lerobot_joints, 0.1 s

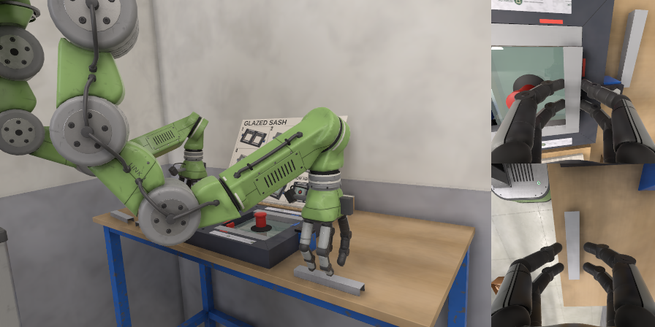R joints 34 -9 33 94 110 159 77, 381 -398 47, 0 0 -100, 100 -1 0, 32, tips 19 -24 147, 18 24 146, -18 24 147, -18 -24 147. L joints -12 -5 57 55 118 142 43, 503 138 57, -5 12 -99, 2 99 12, 18, tips 19 16 146, 18 -18 146, -18 -18 146, -18 17 146. Torso joints 714. Base. Camera -189 -697 351, 75 64 -16, 64 -76 -7
{"right_j1.pos": 33.9, "right_j2.pos": -9.4, "right_j3.pos": 32.5, "right_j4.pos": 93.6, "right_j5.pos": 110.4, "right_j6.pos": 159.1, "right_j7.pos": 76.8, "right_grip.pos": 25, "right_thumb_x.pos": 18.6, "right_thumb_y.pos": -23.7, "right_thumb_z.pos": 146.8, "right_index_x.pos": 18.4, "right_index_y.pos": 23.9, "right_index_z.pos": 146.5, "right_middle_x.pos": -18.4, "right_middle_y.pos": 23.8, "right_middle_z.pos": 146.6, "right_ring_x.pos": -18.4, "right_ring_y.pos": -23.6, "right_ring_z.pos": 147.0, "left_j1.pos": -11.7, "left_j2.pos": -5.3, "left_j3.pos": 56.6, "left_j4.pos": 54.9, "left_j5.pos": 117.6, "left_j6.pos": 142.2, "left_j7.pos": 42.8, "left_grip.pos": 15, "left_thumb_x.pos": 18.5, "left_thumb_y.pos": 16.3, "left_thumb_z.pos": 146.0, "left_index_x.pos": 18.4, "left_index_y.pos": -18.2, "left_index_z.pos": 145.9, "left_middle_x.pos": -18.4, "left_middle_y.pos": -17.6, "left_middle_z.pos": 145.8, "left_ring_x.pos": -18.4, "left_ring_y.pos": 17.0, "left_ring_z.pos": 145.5, "t1.pos": 714.1, "forward.pos": 0.0, "left.pos": 0.0, "turn_left.pos": 0.0}

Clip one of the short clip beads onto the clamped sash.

{"right_j1.pos": 33.9, "right_j2.pos": -9.3, "right_j3.pos": 32.5, "right_j4.pos": 93.5, "right_j5.pos": 110.4, "right_j6.pos": 159.1, "right_j7.pos": 76.9, "right_grip.pos": 25, "right_thumb_x.pos": 18.6, "right_thumb_y.pos": -23.7, "right_thumb_z.pos": 146.8, "right_index_x.pos": 18.4, "right_index_y.pos": 24.2, "right_index_z.pos": 146.5, "right_middle_x.pos": -18.4, "right_middle_y.pos": 23.8, "right_middle_z.pos": 146.9, "right_ring_x.pos": -18.4, "right_ring_y.pos": -23.7, "right_ring_z.pos": 147.0, "left_j1.pos": -11.9, "left_j2.pos": -7.2, "left_j3.pos": 56.1, "left_j4.pos": 58.6, "left_j5.pos": 119.0, "left_j6.pos": 140.0, "left_j7.pos": 44.5, "left_grip.pos": 3, "left_thumb_x.pos": 18.5, "left_thumb_y.pos": 3.5, "left_thumb_z.pos": 140.6, "left_index_x.pos": 18.4, "left_index_y.pos": -0.2, "left_index_z.pos": 139.0, "left_middle_x.pos": -18.4, "left_middle_y.pos": 0.3, "left_middle_z.pos": 138.4, "left_ring_x.pos": -18.4, "left_ring_y.pos": 0.3, "left_ring_z.pos": 139.0, "t1.pos": 714.1, "forward.pos": 0.2, "left.pos": 0.2, "turn_left.pos": 0.0}
